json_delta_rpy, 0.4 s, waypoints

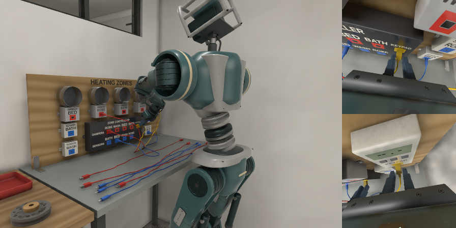R 691 -283 1050, 55 12 -83, 20 -98 0, 21. L 632 -99 936, 68 12 -72, 17 -98 0, 20. Base. Camera -494 762 1188, 70 -70 -13, -71 -71 2

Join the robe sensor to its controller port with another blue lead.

{"right": {"position": {"x": -78.1, "y": -24.7, "z": 9.8}, "rotation": {"roll": -0.1, "pitch": -0.3, "yaw": -8.4}}, "left": {"position": {"x": -104.2, "y": 8.5, "z": 24.0}, "rotation": {"roll": -0.3, "pitch": 0.9, "yaw": 8.2}}}
